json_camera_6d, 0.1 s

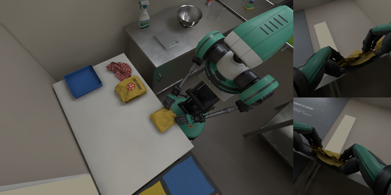R 176 88 1172, -47 88 -6, -21 -18 -96, 12, tips 15 30 124, 21 57 126, 4 58 125, -12 57 122, -27 59 109. L 235 173 1136, -95 23 23, 29 29 91, 12, tips 15 -31 125, 21 -58 126, 4 -58 126, -12 -57 122, -28 -61 109. Base. Camera 1916, 5 -43 -90
{"right": {"position": [0.176, 0.088, 1.172], "rotation": [0.857, 0.442, -0.264, -0.206, -0.177, -0.963], "gripper": 0.012, "thumb": [0.015, 0.030, 0.124], "index": [0.021, 0.057, 0.126], "middle": [0.004, 0.058, 0.125], "ring": [-0.012, 0.057, 0.122], "little": [-0.027, 0.059, 0.109]}, "left": {"position": [0.235, 0.173, 1.136], "rotation": [-0.142, -0.931, 0.335, 0.286, 0.286, 0.915], "gripper": 0.012, "thumb": [0.015, -0.031, 0.125], "index": [0.021, -0.058, 0.126], "middle": [0.004, -0.058, 0.126], "ring": [-0.012, -0.057, 0.122], "little": [-0.028, -0.061, 0.109]}, "base": [0.000, 0.000, 0.000]}

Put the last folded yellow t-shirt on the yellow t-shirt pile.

{"right": {"position": [0.176, 0.087, 1.171], "rotation": [0.857, 0.442, -0.264, -0.206, -0.177, -0.963], "gripper": 0.000, "thumb": [0.015, 0.035, 0.124], "index": [0.021, 0.051, 0.126], "middle": [0.004, 0.053, 0.125], "ring": [-0.012, 0.052, 0.122], "little": [-0.027, 0.054, 0.109]}, "left": {"position": [0.234, 0.172, 1.135], "rotation": [-0.142, -0.932, 0.335, 0.286, 0.285, 0.915], "gripper": 0.000, "thumb": [0.015, -0.037, 0.125], "index": [0.021, -0.052, 0.126], "middle": [0.004, -0.052, 0.125], "ring": [-0.012, -0.052, 0.122], "little": [-0.028, -0.055, 0.109]}, "base": [0.000, 0.000, 0.000]}
